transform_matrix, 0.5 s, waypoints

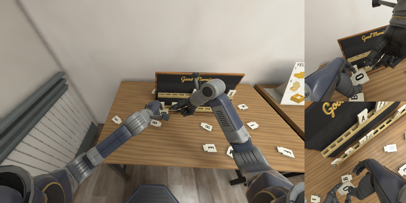R 502 -98 954, 1 81 -58, 41 -54 -74, 42, tips 15 19 124, 24 75 125, 6 75 125, -10 40 66, -21 39 60. L 487 -32 936, 26 -43 -86, -96 0 -29, 23, tips 15 -20 124, 14 -71 125, 7 -45 63, -10 -43 56, -22 -41 51. Base. Camera 114 3 1418, 69 3 -72, 4 -100 0
right matrix: 0.913 0.408 0.011 0.502 0.230 -0.535 0.813 -0.098 0.338 -0.740 -0.582 0.954; gripper: 0.042; thumb: 0.015 0.019 0.124; index: 0.024 0.075 0.125; middle: 0.006 0.075 0.125; ring: -0.010 0.040 0.066; little: -0.021 0.039 0.060
left matrix: -0.130 -0.956 0.263 0.487 -0.902 0.004 -0.432 -0.032 0.412 -0.293 -0.863 0.936; gripper: 0.023; thumb: 0.015 -0.020 0.124; index: 0.014 -0.071 0.125; middle: 0.007 -0.045 0.063; ring: -0.010 -0.043 0.056; little: -0.022 -0.041 0.051
base: 0.000 0.000 0.000

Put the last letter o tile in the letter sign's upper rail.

right matrix: 0.948 0.315 0.041 0.495 0.124 -0.486 0.865 -0.061 0.293 -0.815 -0.500 0.947; thumb: 0.015 0.018 0.124; little: -0.021 0.040 0.059
left matrix: -0.012 -0.948 0.317 0.495 -0.902 -0.127 -0.414 -0.027 0.432 -0.291 -0.853 0.937; gripper: 0.009; thumb: 0.015 -0.027 0.123; index: 0.016 -0.064 0.124; middle: 0.007 -0.045 0.062; ring: -0.010 -0.044 0.056; little: -0.021 -0.041 0.051
